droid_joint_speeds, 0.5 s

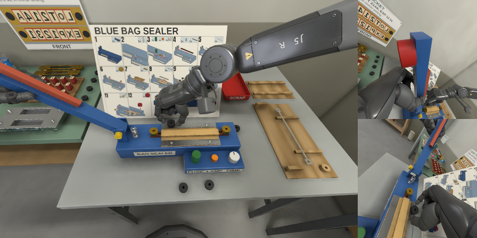R joints 142 23 -135 110 -37 22 151, 454 -5 88, 0 1 -100, 26 96 1, 18, tips 15 24 124, 15 70 125, 7 44 74, -10 40 66, -21 39 59. L joints 99 97 -85 117 163 -36 11, 432 270 243, -3 -99 -17, -100 3 0, 16, tips 15 -25 124, 15 -66 126, 6 -45 62, -10 -43 55, -22 -41 51. Torso joints 171. Base. Head -4 40. Camera 167 -4 446, 63 -6 -77, -7 -100 1

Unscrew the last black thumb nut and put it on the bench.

[-0.02, 0.00, 0.01, -0.01, 0.00, 0.01, -0.02, 0.90, 0.000, 0.012, 0.001, 0.000, -0.012, 0.000, 0.000, 0.000, 0.000, 0.000, 0.000, 0.000, 0.000, 0.000, 0.000, 0.00, 0.00, 0.00, 0.00, 0.00, 0.00, 0.00, 0.99, 0.000, 0.000, 0.000, 0.000, 0.000, 0.000, 0.000, 0.000, 0.000, 0.000, 0.000, 0.000, 0.000, 0.000, 0.000, 0.000, 0.000, 0.000, 0.000, 0.00, 0.00]
